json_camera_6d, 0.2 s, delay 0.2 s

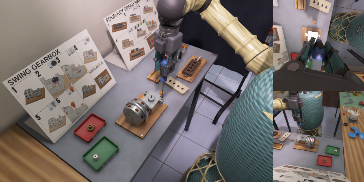R 105 -90 792, 1 70 72, 71 50 -49, 31. Camera 761, 0 -70 -72
{"arm": {"position": [0.105, -0.090, 0.792], "rotation": [0.699, -0.517, 0.494, 0.715, 0.498, -0.491], "gripper": 0.031}}

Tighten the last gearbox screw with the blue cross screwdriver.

{"arm": {"position": [0.106, -0.084, 0.798], "rotation": [0.819, -0.417, 0.395, 0.574, 0.583, -0.575], "gripper": 0.000}}
